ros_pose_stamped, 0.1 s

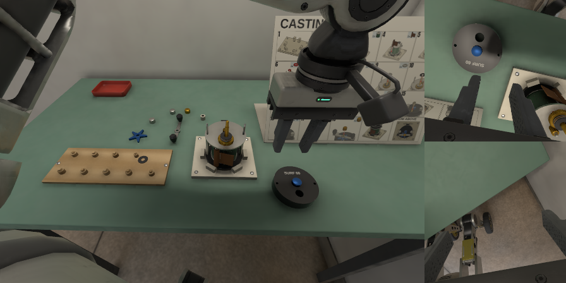R 400 -357 1075, 0 0 -100, 0 -100 0, 110. L 370 -19 976, 0 0 -100, -36 93 0, 37. Base. Head 22 45. Camera 115 30 1204, 65 26 -71, 37 -93 0
right_pose: {position: {x: 0.4000, y: -0.3570, z: 1.0753}, orientation: {x: -1.000, y: 0.000, z: 0.000, w: 0.000}}
right_gripper: {position: 0.1100}
left_pose: {position: {x: 0.3704, y: -0.0189, z: 0.9759}, orientation: {x: -0.181, y: 0.983, z: -0.001, w: 0.001}}
left_gripper: {position: 0.0368}
base: {forward: 0.0000, left: 0.0000, turn_left: 0.000}
head: {pan: 0.379, tilt: 0.790}

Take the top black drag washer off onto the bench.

right_pose: {position: {x: 0.4001, y: -0.3568, z: 1.0751}, orientation: {x: -1.000, y: 0.000, z: 0.000, w: 0.000}}
left_pose: {position: {x: 0.3720, y: 0.0258, z: 1.0029}, orientation: {x: -0.181, y: 0.984, z: 0.000, w: 0.000}}
left_gripper: {position: 0.0310}
base: {forward: -0.0002, left: 0.0000, turn_left: 0.000}
